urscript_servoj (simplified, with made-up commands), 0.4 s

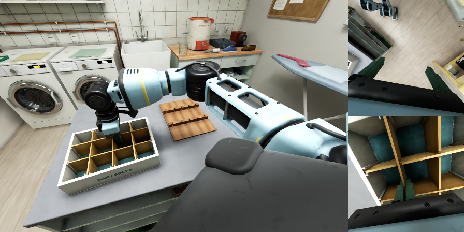R joints 120 28 -97 82 91 -83 -10, 581 -154 47, 1 0 -100, -90 44 0, 3. L joints 28 115 26 119 124 -97 37, 356 385 291, 0 0 -100, 0 100 0, 110. Torso joints 380. Base. Head -46 41. Camera 182 -61 470, 52 -55 -65, -72 -69 0
right: servoj([2.0894, 0.4929, -1.6966, 1.4361, 1.5958, -1.4485, -0.1723])
right: rq_move(248)
left: servoj([0.4827, 2.0146, 0.4541, 2.0699, 2.1655, -1.6951, 0.6459])
left: rq_move(0)
set_torso([0.380])
set_base([0.000, 0.000, 0.0000])
set_head([-0.8052, 0.7133])

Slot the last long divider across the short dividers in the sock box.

right: servoj([2.0753, 0.4881, -1.7017, 1.4278, 1.5859, -1.4392, -0.1731])
right: rq_move(255)
left: servoj([0.4801, 2.0166, 0.4553, 2.0671, 2.1661, -1.6942, 0.6442])
set_base([0.000, 0.000, 0.0002])
